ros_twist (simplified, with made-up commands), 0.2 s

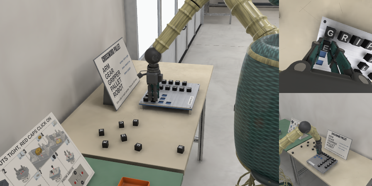R 689 -185 74, 0 1 -100, 25 -97 -1, 24. Base. Camera -72 1139 833, 49 -76 -43, -85 -52 -4

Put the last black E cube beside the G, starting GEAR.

twist: {linear: {x: -0.002, y: -0.002, z: -0.024}, angular: {x: 0.00, y: 0.00, z: 0.00}}
gripper: {position: 0.000}
cmd_vel: {linear: {x: 0.000, y: 0.000}, angular: {z: 0.00}}
